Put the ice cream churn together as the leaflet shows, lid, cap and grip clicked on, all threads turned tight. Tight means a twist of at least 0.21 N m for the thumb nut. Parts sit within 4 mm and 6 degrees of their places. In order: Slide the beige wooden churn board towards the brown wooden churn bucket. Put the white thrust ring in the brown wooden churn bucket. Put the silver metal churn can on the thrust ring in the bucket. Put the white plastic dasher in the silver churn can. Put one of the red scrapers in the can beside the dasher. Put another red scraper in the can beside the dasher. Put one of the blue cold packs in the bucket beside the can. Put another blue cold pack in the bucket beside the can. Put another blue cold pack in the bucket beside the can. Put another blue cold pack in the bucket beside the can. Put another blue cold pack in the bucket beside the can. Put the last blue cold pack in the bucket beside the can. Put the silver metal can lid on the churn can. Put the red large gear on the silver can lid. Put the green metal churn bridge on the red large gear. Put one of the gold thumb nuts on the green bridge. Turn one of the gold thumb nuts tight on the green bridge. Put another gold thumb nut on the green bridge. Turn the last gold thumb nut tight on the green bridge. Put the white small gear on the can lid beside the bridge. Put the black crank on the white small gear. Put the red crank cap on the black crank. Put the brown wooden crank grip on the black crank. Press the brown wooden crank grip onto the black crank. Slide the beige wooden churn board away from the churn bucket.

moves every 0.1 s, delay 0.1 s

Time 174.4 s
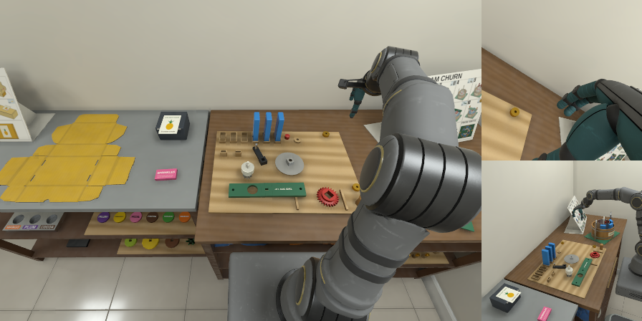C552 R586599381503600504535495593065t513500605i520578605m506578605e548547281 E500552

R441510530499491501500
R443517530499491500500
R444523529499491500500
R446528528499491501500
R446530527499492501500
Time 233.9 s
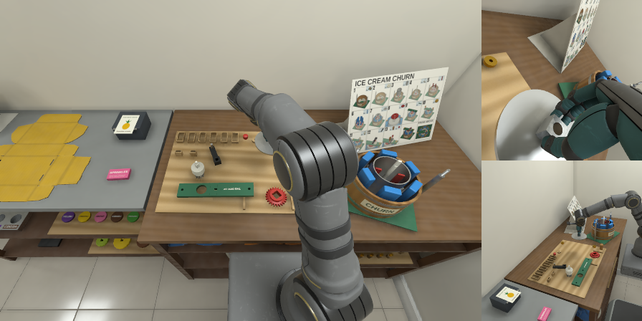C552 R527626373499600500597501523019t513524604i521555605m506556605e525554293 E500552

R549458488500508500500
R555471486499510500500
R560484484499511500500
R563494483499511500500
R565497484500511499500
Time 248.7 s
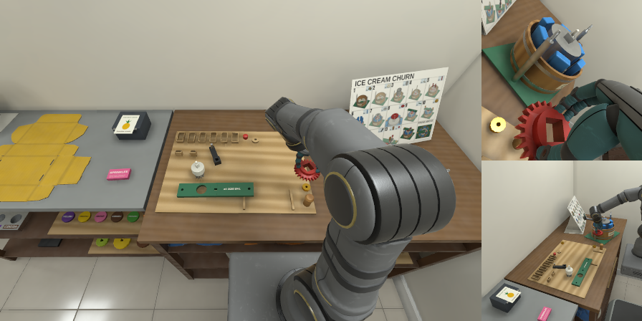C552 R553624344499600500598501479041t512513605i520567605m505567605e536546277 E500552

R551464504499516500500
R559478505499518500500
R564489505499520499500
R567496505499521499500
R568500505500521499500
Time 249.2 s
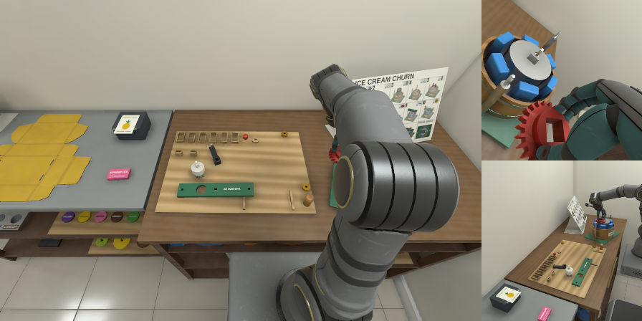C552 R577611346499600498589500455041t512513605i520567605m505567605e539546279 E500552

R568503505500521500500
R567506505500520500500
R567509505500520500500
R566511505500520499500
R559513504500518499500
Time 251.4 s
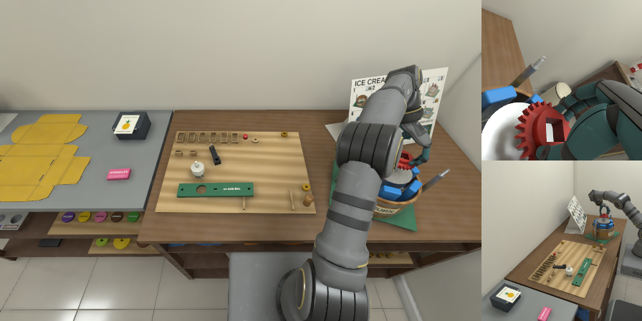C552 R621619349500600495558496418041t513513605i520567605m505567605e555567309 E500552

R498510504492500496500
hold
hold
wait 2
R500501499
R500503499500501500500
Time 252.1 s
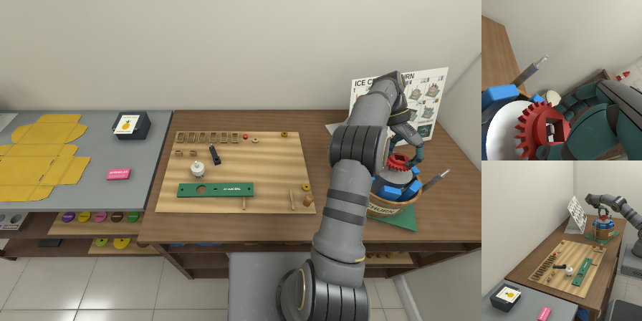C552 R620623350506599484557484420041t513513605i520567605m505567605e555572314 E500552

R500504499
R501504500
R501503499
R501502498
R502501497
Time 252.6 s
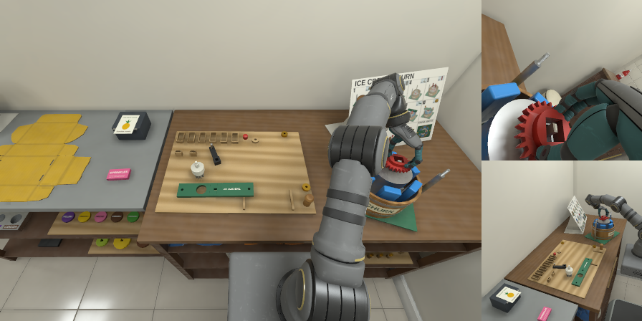C552 R620624350506599484556484419041t513513605i520567605m505567605e555573314 E500552

R502500497
R502501497501500500500
R501503498502500501500
R500504499504500502500
R500505499506500503500
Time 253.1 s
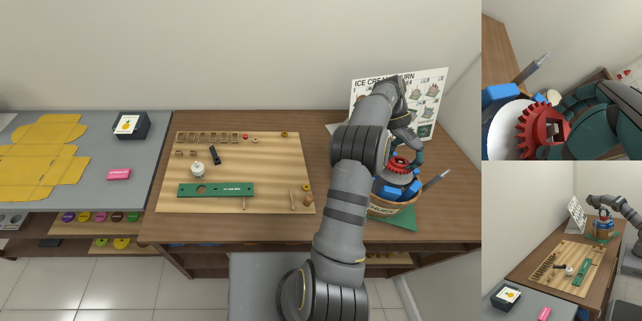C552 R621625349505599485557485419041t513513605i520567605m505567605e555572313 E500552

R501505499508500503500
R501506498508500504500
R501506499507500503500
R501506499505500503500
R500506499
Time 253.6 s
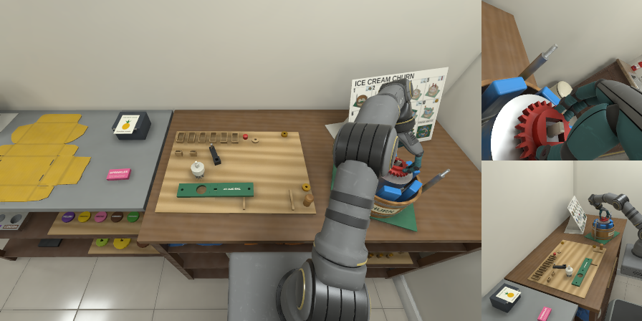C552 R621628349501600496557496418041t513513605i520567605m505567605e555568311 E500552

R500506500502500501500
R500504500
hold
hold
hold
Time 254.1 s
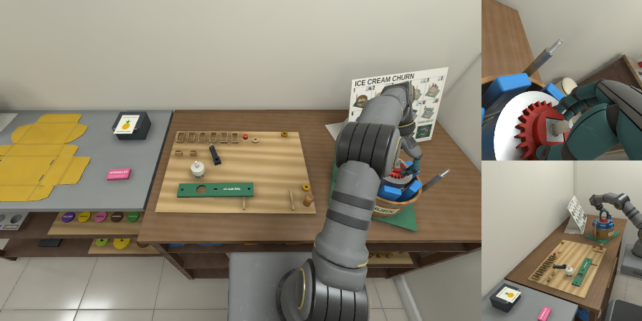C552 R621630349499600499557500418041t513513605i520567605m505567605e555568310 E500552

Rt501515497i499492499m500493498
Rt500505500i500497500m500498500
Rt500499500i500501500m500501500
Rt500499500m500501500
Rt500499500i500502500m500502500
Rt500498500i500503500m500502500
Rt500493500i500506500m500506500
Rt500487500i500512500m500511500
Rt500484499i500511500m500512500
Rt500487499i500506500m500511500
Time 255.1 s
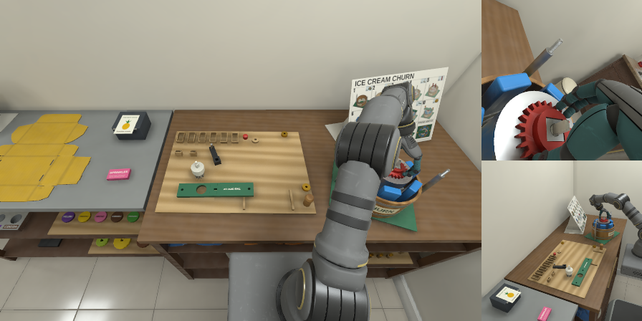C552 R621630349499600499557500418062t513503605i520578606m505576605e555568310 E500552

Rt500497500m500508500
Rt500502500m499500500
Rm500497500
Rm500496500
R500498500
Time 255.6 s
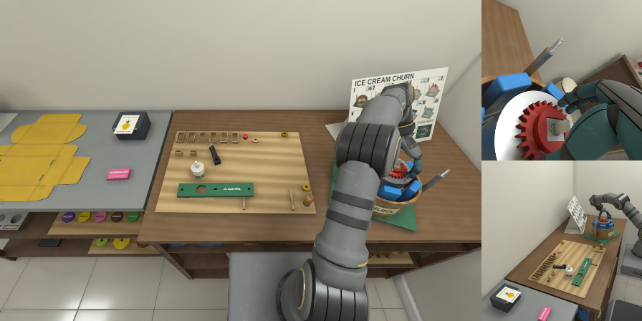C552 R621630349499600499557499418072t513497604i520581606m505582605e555568310 E500552

R500491500
R499482500500499500500
R495471502500493500500
R490464504500487500500
R486462506500481500500
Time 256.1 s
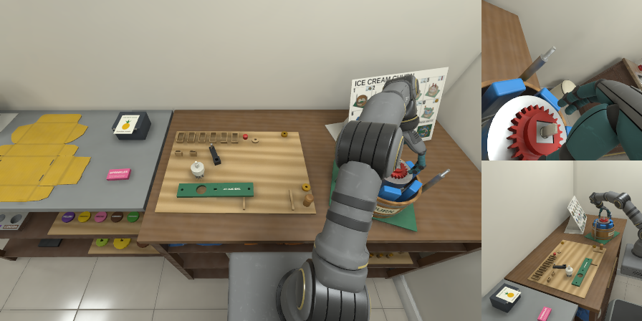C552 R620623349499600499560500420071t513498604i520581606m505581605e554566309 E500552

R484464506500478500500
R483467506500477500500
R483468507500477500500
R483468507500477500500
R483467507500476501500
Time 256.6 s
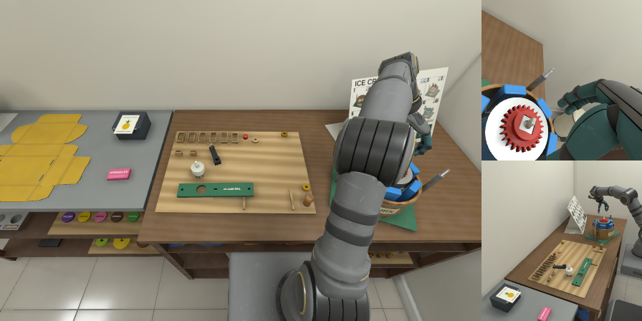C552 R613608352500600499583500444071t513498604i520581606m505581605e548556300 E500552

R483467507500476501500
R483467507500477500500
R483468507500477500500
R482468507500477500500
R483468506500477500500
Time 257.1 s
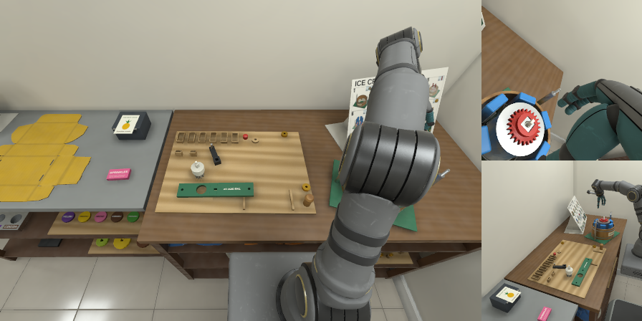C552 R605594355500600499597500477071t513498604i520581606m505581605e545550289 E500552

R483468507500477500500
R483468507500477500500
R483468507500477500500
R483467507500476500500
R483467507500476500500
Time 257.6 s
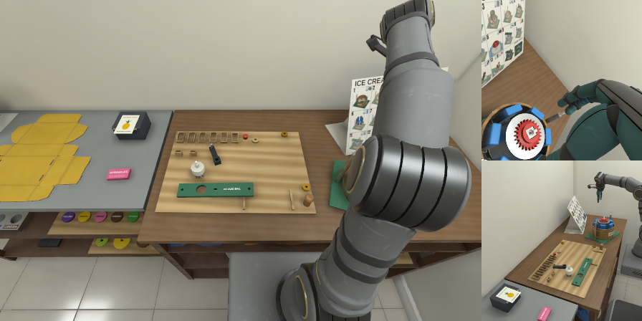C552 R598580357501600499599500512071t513498604i520581606m505581605e544547281 E500552

R483468507500477501500
R483468507500477501500
R484469507500477501500
R483469507500476500500
R482473506500477500500
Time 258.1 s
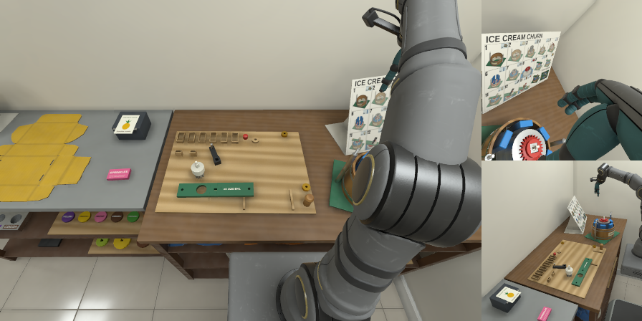C552 R590566360500600499589500546071t513498604i520581606m505581605e544546277 E500552

R481477505500477500500
R481482504500477500500
R480486504500476501500
R479489503501476501500
R478493502501477501500
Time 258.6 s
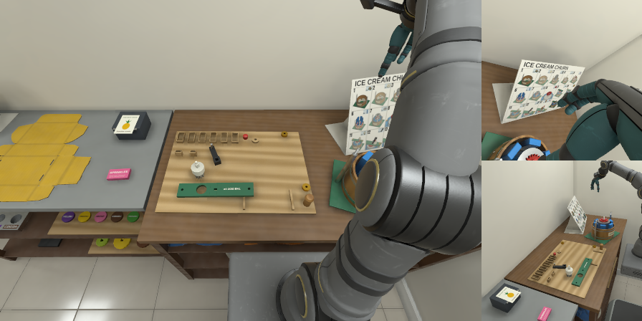C552 R581557362501600499567500574071t513498604i520581606m505581605e544545275 E500552

R478496501500477500500
R478498501500477500500
R477499501500477500500
R477500501500477501500
R477499501500477501500
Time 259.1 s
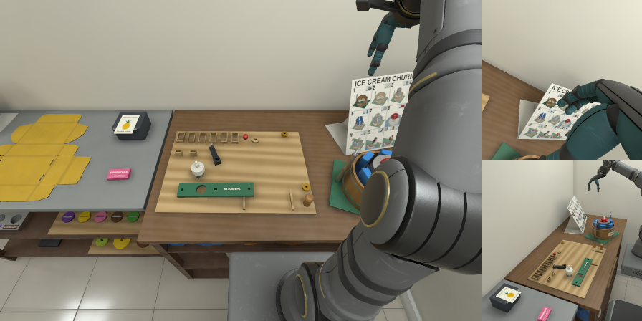C552 R571556363501600500538500593071t513498604i520581606m505581605e544544271 E500552

R477500501500476501500
R477500501500476501500
R477500501500476500500
R477500501500477500500
R477500501500477500500
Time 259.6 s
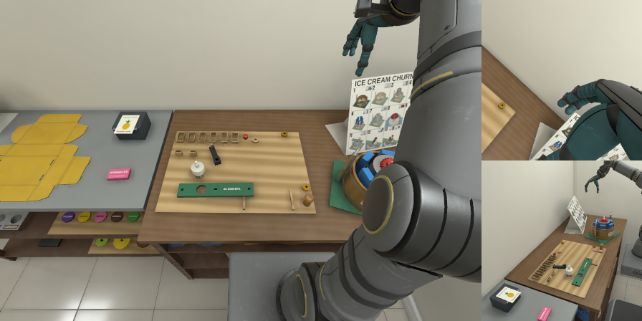C552 R561555363501600500502500600071t513498604i520581606m505581605e544544270 E500552

R477500501499477501500
R479500501499478501500
R485500501500484501500
hold
hold
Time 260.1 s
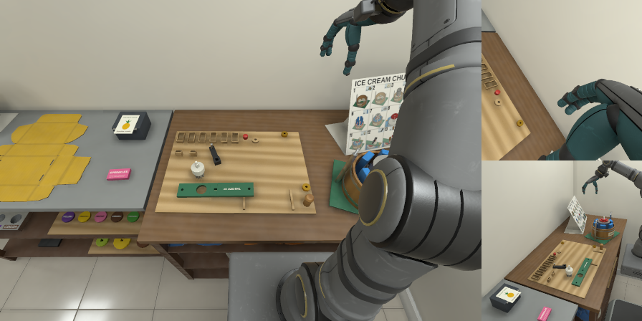C552 R553555363501600500473500596071t513498604i520581606m505581605e544544272 E500552

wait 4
R501500501
hold
hold
R493500501500492500500
R485500501500484500500
R479500501500478500500
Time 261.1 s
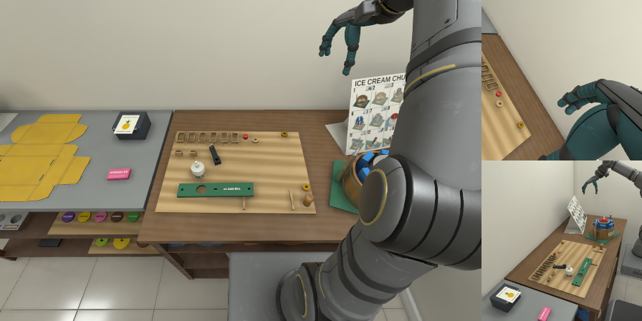C552 R552555363500600500470500595071t513498604i520581606m505581605e544544272 E500552

R477500501500477500500
R477500501500477500500
R477500501500477500500
R477500501499476500500
R477500501499476500500
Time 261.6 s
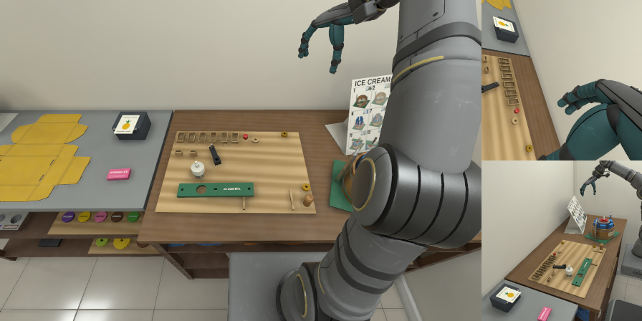C552 R542556363501600501440500580071t513498604i520581606m505581605e543545277 E500552

R477500501500477501500
R477500501500477501500
R477500501500477501500
R478501501499476500500
R478502501499476500500
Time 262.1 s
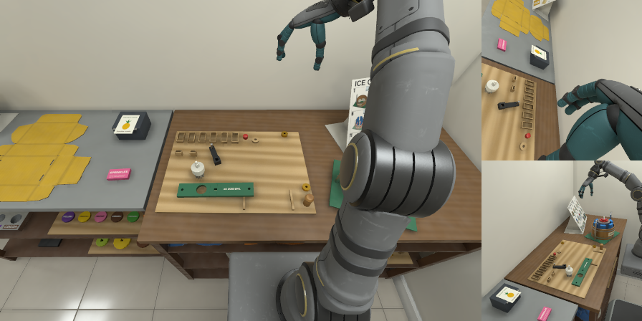C552 R531555363501600501416500554071t513498604i520581606m505581605e543548285 E500552

R478504500500477501500
R478507500500477501500
R478511499500477501500
R479516498500476500500
R479523497500477500500
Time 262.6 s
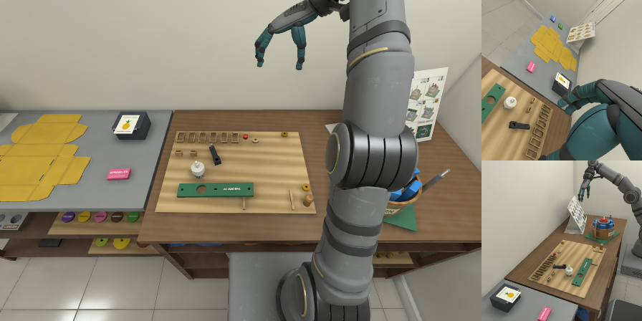C552 R521558363500600500402500521071t513498604i520581606m505581605e542553295 E500552

R480532495499477500500
R481539494500477500500
R482543493500476500500
R482545493500477500500
R482546493500477500500
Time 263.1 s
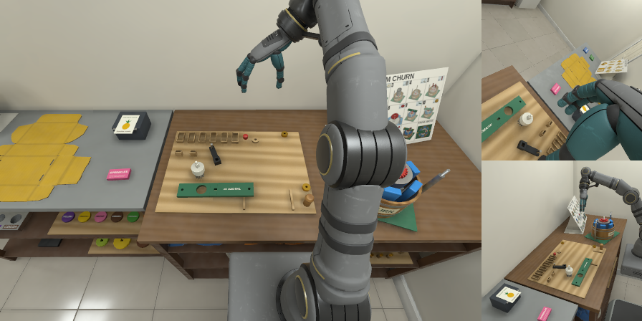C552 R513572361500600500401500486071t513498604i520581606m505581605e540553295 E500552

R482546493500477500500
R482546493500476500500
R482546493500476500500
R482546493500477500500
R482546493500477500500
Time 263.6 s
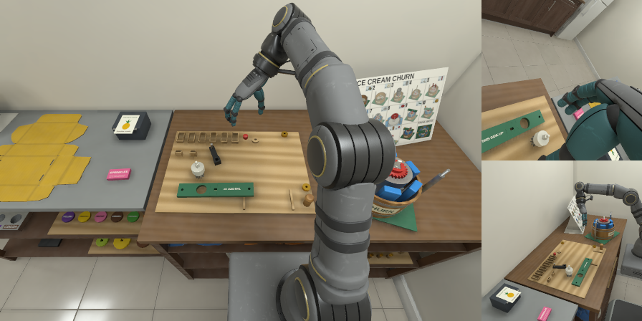C552 R504592358500600500412500452071t513498604i520581606m505581605e537554296 E500552

R482546493500477500500
R482546493500477500500
R482546493499477500500
R482546493500477500500
R482546493500476500500
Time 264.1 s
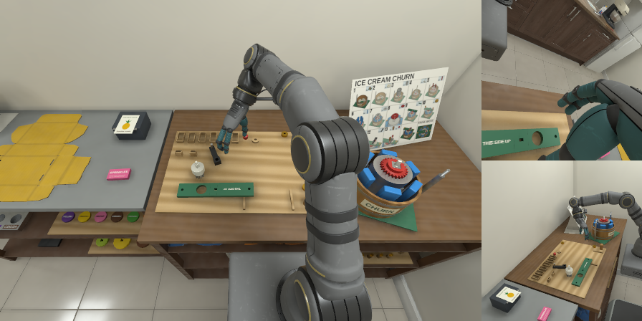C552 R496613355500600500434500425071t513498604i520581606m505581605e533558302 E500552

R482546493500476500500
R482546493500477500500e480520514
R482546493500477500500
R482545493500477500500
R482545493500477500500
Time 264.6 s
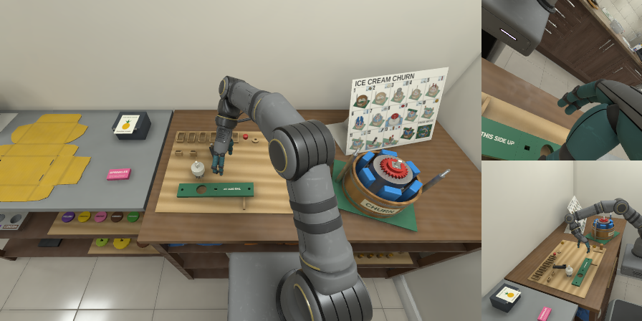C552 R489631352500600500462500408071t513498604i520581606m505581605e525567308 E500552

R482546493500477501500
R483546493500478501500
R489538495501484500500
R494528497
R499515499
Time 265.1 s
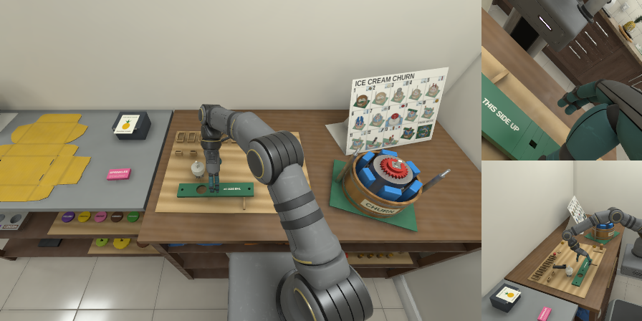C552 R480653349500600499497499400071t513498604i520581606m505581605e517578314 E500552

R500507500
hold
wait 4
R502499500
hold
hold
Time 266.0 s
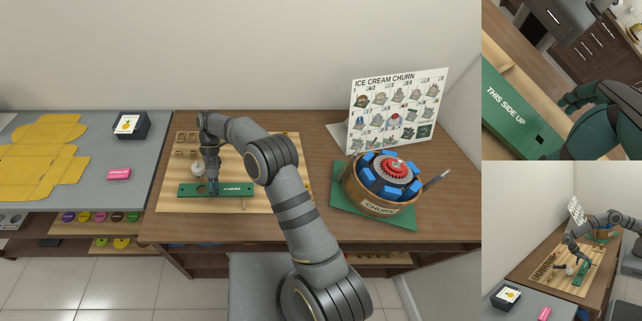C552 R480657348500600500499500400071t513498604i520581606m505581605e516580314 E500552

R501499500
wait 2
R500506499
R500514499
R500519498
R501519499500500501500
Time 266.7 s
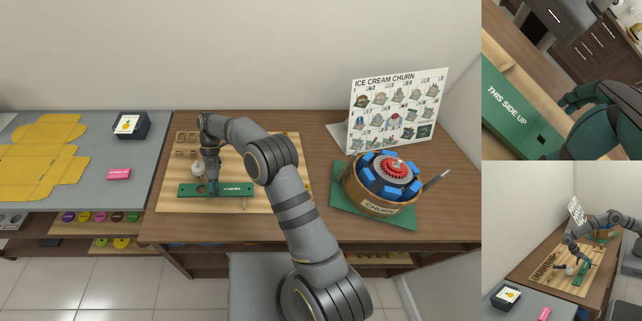C552 R480658348500600500499500400071t513498604i520581606m505581605e516581315 E500552

R501517499
R501515500
R501510500
hold
R501501500
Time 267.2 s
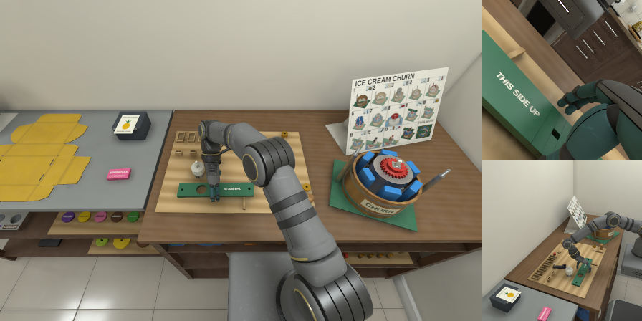C552 R480666348500600500499500400071t513498604i520581606m505581605e516584316 E500552

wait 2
Rt500507500i500495500m500494500
Rt500512500i500490500m500489500
Rt500513500i500489500m500488500
Rt500505500i500490500m500495500
Rt500499500i500496500m500495500
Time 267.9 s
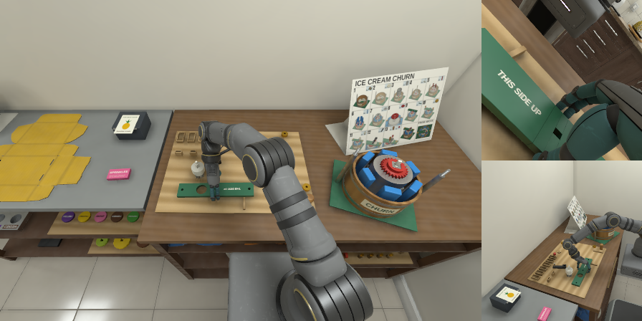C552 R480667348500600500499500400053t513506604i520572606m505572605e515584316 E500552

Rt500506500i499499500m500497500
Rt501519498i499494499m500492498
Rt502530495i499488499m500488497
R501497500t502532493i499486498m500486496
R501491500t502532493i499485498m500484496
R501486500
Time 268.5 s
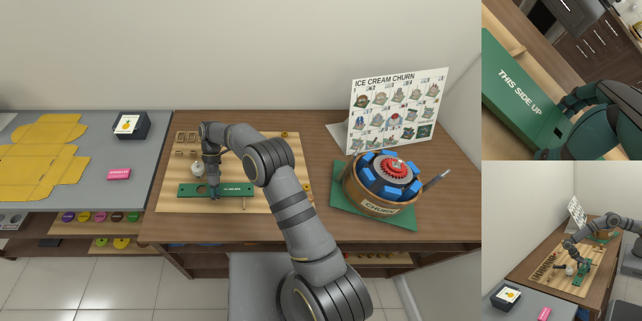C552 R480667348500600500499500400048t513509604i520570605m505570605e515584316 E500552

R501483500
R501484500t503531493
R501489500t502529494i499486499m499485497
Rt502527495i499487499m499486497
R501497500t502525495i499488499m499487497
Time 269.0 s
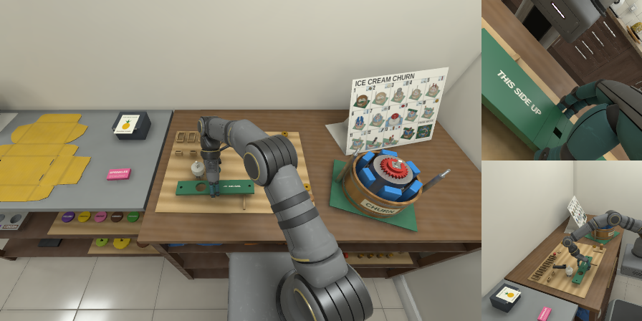C552 R480662348500600500499500400048t513509605i520570605m506570605e516582315 E500552

hold
hold
R503488496
R507476492
R511458486e508466483
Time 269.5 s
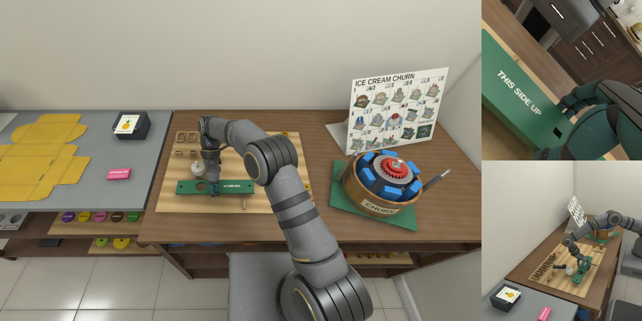C552 R480661348500600500499500400048t513509605i520570606m505570605e516581315 E500552

R514447481
R516439478
R517437477
R517437478
R517437478
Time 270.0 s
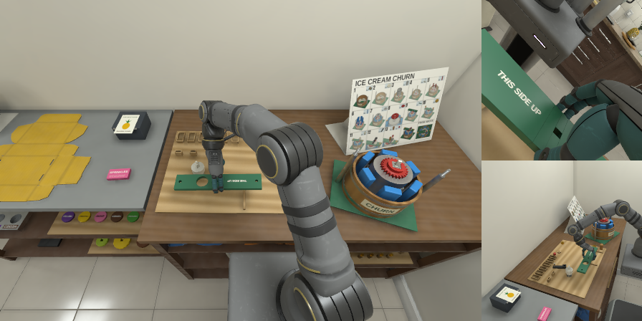C552 R485639340499600501499501400048t513509605i520570606m505570605e522564305 E500552

R519438479499502500500
R523442481499506500500
R527454487499512500500
R531468494499518500500
R532482500499522499500
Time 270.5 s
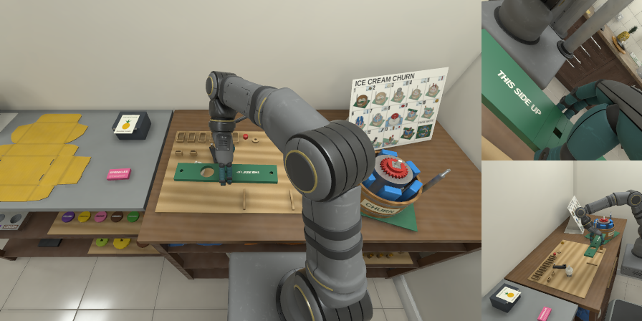C552 R494615332499600501493501400048t513509605i520570606m505570605e530552291 E500552

R532491504499523499500
R530496505500523500500
R529498506500523500500
R529498506500523500500
R529498507500523500500
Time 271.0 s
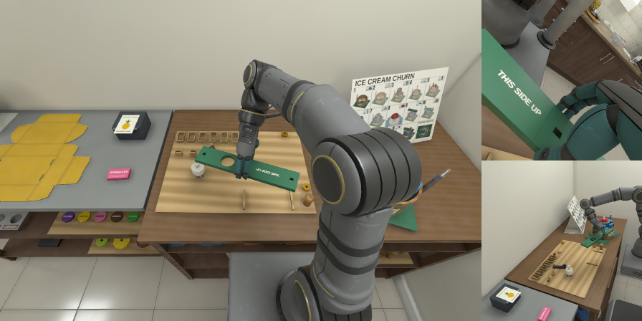C552 R507611333500600500460500408048t513509605i520570606m505570605e536548285 E500552

R530498507500523500500
R529498506500523500500
R529499506500523500500
R529499506500523500500
R529499507500523500500
